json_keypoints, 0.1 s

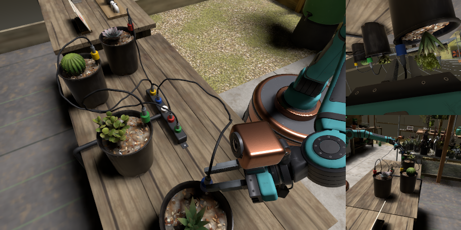R 983 331 235, 82 -40 -41, 44 90 0, 28. Camera 1134 459 685, -27 -57 -78, -90 44 -1
{"arm": {"points": [884.4, 379.0, 283.6, 972.5, 309.6, 234.7, 993.4, 352.6, 234.7]}}

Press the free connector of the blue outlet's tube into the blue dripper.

{"arm": {"points": [868.2, 386.0, 292.8, 955.5, 316.9, 242.0, 976.3, 359.9, 241.9]}}
